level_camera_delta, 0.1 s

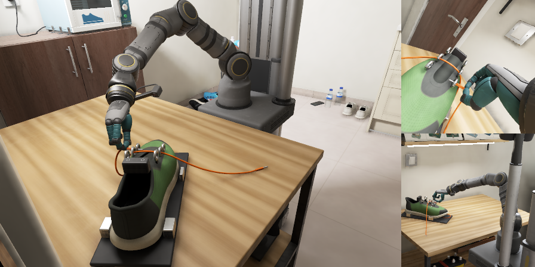R -178 297 470, 10 92 -38, -14 -37 -92, 0, tips 14 32 91, 16 42 92, 6 38 53. Base. Camera 1193, -2 48 87, 100 4 0

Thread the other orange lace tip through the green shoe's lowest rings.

R507501500500500500500t502509495i502491494m500500500 B500500500
